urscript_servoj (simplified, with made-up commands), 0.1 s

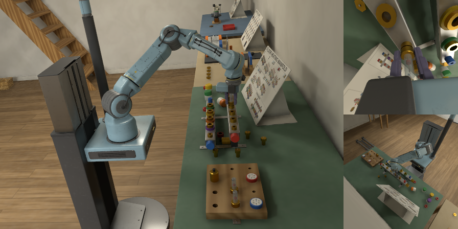R joints -41 52 -66 92 26 83 48, 602 34 957, 0 0 -100, -96 28 0, 26. Torso joints 488. Base. Camera 538 -1336 1591, -15 89 -44, 99 11 -11
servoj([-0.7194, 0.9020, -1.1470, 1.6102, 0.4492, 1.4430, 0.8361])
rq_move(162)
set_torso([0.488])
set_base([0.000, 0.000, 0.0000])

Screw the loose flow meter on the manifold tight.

servoj([-0.7562, 0.9801, -1.2734, 1.6249, 0.5167, 1.5431, 1.2173])
rq_move(255)
set_base([0.000, 0.000, 0.0001])
